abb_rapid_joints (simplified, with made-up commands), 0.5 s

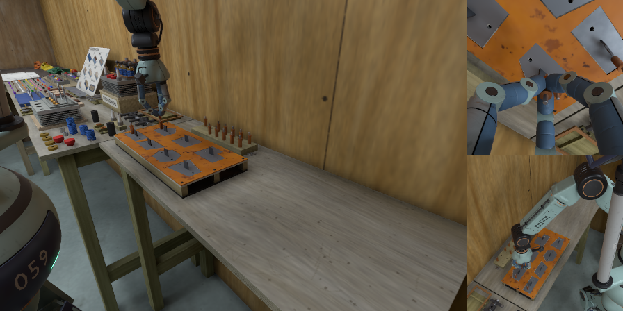R joints -73 37 100 -14 39 -60, 138 505 73, 4 3 -100, -81 58 -1, 2, tips 0 -7 145, 8 4 145, -10 6 146. Torso joints 279. Base. Camera 343 -292 289, 2 91 -42, 100 -3 -2
MoveAbsJ [-73.3,37.5,100.2,-14.2,38.5,-60.3], v10, fine, tool0;
g_MoveTo 2.3;
Set_thumb [0.0,-7.0,145.2];
Set_index [7.5,3.8,145.3];
Set_middle [-10.2,6.3,146.1];
Set_torso [278.7];
Set_base [0.0,0.0,0.0];

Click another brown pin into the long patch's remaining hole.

MoveAbsJ [-77.7,37.5,109.0,-14.2,32.3,-51.1], v200, fine, tool0;
g_MoveTo 32.5;
Set_thumb [0.0,17.6,128.2];
Set_index [-23.6,-11.4,117.8];
Set_middle [23.3,-14.7,115.6];
